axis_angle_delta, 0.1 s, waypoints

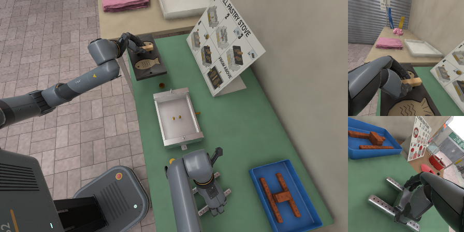R 520 -271 39, 0 0 -100, -5 -100 0, 76, tips 17 1 124, 28 93 125, 6 93 125, -17 93 121. L 633 370 173, 68 -21 -70, -29 -96 0, 11, tips 17 -34 123, 25 -61 125, 6 -61 125, -13 -54 120. Base. Camera 406 -178 723, 25 33 -91, 81 -58 1

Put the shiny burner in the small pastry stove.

right position: -0.2 -0.1 0.1; rotation: 0.53 -0.72 0.44 0.5; gripper: 7.4; thumb: 0.0 0.2 0.0; index: 0.0 -0.1 0.0; middle: 0.0 -0.2 0.0; ring: 0.1 -0.3 0.0
left position: -0.2 0.0 0.4; rotation: 0.24 -0.97 0.00 0.1; gripper: 0.0; thumb: 0.9 -4.3 -2.6; index: -0.3 3.1 -1.6; middle: 0.0 1.9 -1.0; ring: 0.0 0.2 -0.1
base: 0.0 0.0 0.0
